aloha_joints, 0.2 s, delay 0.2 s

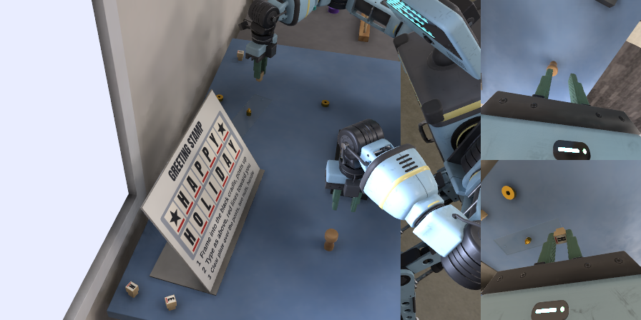R joints 135 47 -101 88 -81 90 74, 572 -300 93, 1 0 -100, -56 -83 0, 21. L joints 138 67 -90 127 105 -98 -36, 398 297 132, 0 -1 -100, -99 12 0, 32. Torso joints 349. Base. Camera 670 1083 1033, -2 -72 -69, -100 1 2
[2.410, 1.174, -1.568, 2.209, 1.836, -1.715, -0.636, 0.29, 2.359, 0.820, -1.756, 1.536, -1.410, 1.570, 1.298, 0.19, 0.349, 0.000, 0.000, 0.000]

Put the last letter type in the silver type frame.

[2.418, 1.173, -1.563, 2.207, 1.844, -1.723, -0.635, 0.29, 2.372, 0.733, -1.710, 1.822, -1.378, 1.554, 1.116, 0.09, 0.345, 0.000, 0.000, 0.000]
